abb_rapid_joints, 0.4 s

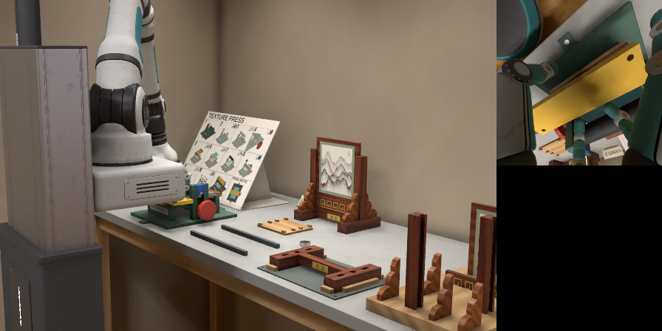R joints -55 28 120 -18 27 68, 358 369 82, 17 0 -99, 98 4 17, 85, tips 0 -57 146, 111 -36 129, 28 38 147, -28 38 147, -111 -36 130. Torso joints 693. Base. Camera -514 -1349 494, 55 82 -17, 83 -56 0
MoveAbsJ [-55.1,27.7,120.4,-17.6,26.9,68.0], vmax, fine, tool0;
g_MoveTo 85.1;
Set_thumb [0.0,-57.4,146.5];
Set_index [111.3,-36.1,129.4];
Set_middle [27.7,38.3,146.8];
Set_ring [-27.6,38.1,146.8];
Set_little [-110.8,-36.1,129.8];
Set_torso [692.7];
Set_base [0.0,0.0,0.0];

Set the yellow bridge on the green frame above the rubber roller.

MoveAbsJ [-54.1,28.2,119.3,-10.7,28.9,60.9], vmax, fine, tool0;
g_MoveTo 84.7;
Set_thumb [0.0,-57.1,146.2];
Set_index [111.9,-36.3,129.5];
Set_middle [27.4,38.1,146.7];
Set_ring [-27.3,37.9,146.8];
Set_little [-111.7,-36.4,128.8];
Set_base [0.0,0.1,0.0];
